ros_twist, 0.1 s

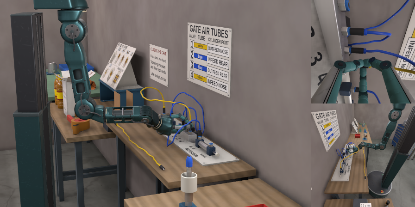R 579 104 84, 94 32 -7, 22 -44 87, 4, tips 0 -5 148, 6 3 148, -17 10 152. Base. Camera 398 -2044 697, 1 97 -23, 100 -1 -1

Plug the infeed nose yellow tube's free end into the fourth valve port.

twist: {linear: {x: 0.002, y: 0.001, z: -0.018}, angular: {x: 0.00, y: 0.00, z: 0.00}}
gripper: {position: 0.037}
thumb: {thumb_x: 0.000, thumb_y: 0.000, thumb_z: 0.000}
index: {index_x: 0.000, index_y: 0.000, index_z: 0.000}
middle: {middle_x: 0.000, middle_y: 0.000, middle_z: 0.000}
cmd_vel: {linear: {x: 0.000, y: 0.000}, angular: {z: 0.00}}
